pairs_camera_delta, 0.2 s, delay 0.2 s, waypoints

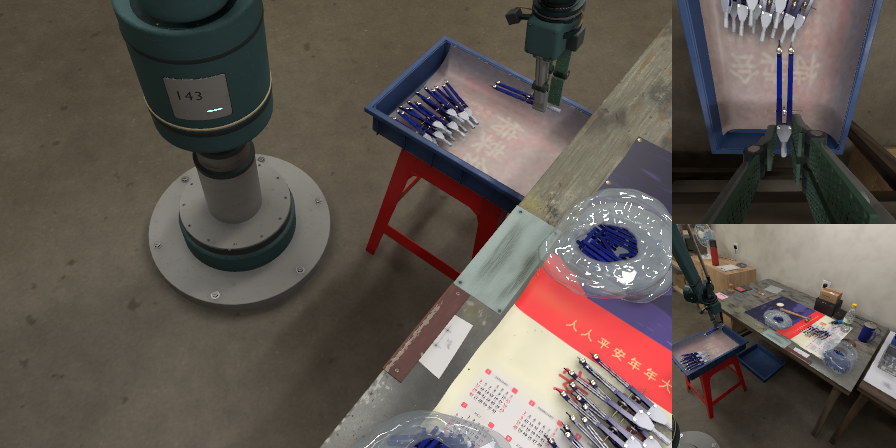R 438 -267 1296, 15 61 78, 63 -67 40, 21. Camera 1635, 0 -55 -83

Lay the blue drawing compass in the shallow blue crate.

position x=+0 y=+22 z=+33 rotation rx=+0.1 ry=+0.3 rz=-0.3 grip=-11
